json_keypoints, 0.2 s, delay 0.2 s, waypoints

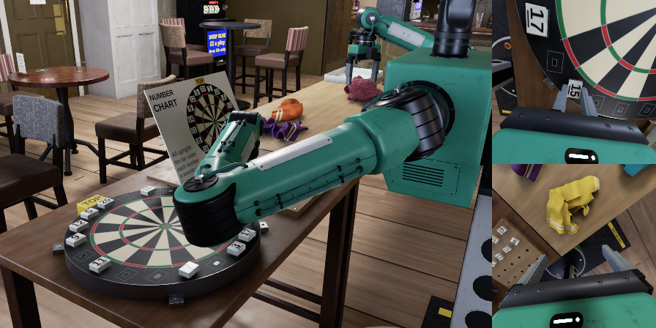R 393 -480 255, -1 0 -100, -48 -88 0, 110. L 451 222 37, 0 0 -100, 100 0 0, 25. Base. Camera -65 1085 545, 47 -80 -37, -86 -52 2
{"right": {"points": [393.7, -480.0, 375.5, 424.2, -422.6, 255.4, 361.9, -536.8, 255.5]}, "left": {"points": [451.6, 221.9, 157.4, 473.9, 222.2, 37.4, 428.9, 222.1, 37.4]}, "base": [0.0, 0.0, 0.000]}

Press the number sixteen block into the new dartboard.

{"right": {"points": [394.0, -480.3, 375.8, 424.4, -423.0, 255.7, 362.1, -537.1, 255.8]}, "left": {"points": [452.4, 222.1, 159.4, 484.4, 222.2, 39.1, 418.5, 222.1, 39.6]}, "base": [0.0, 0.2, 0.000]}
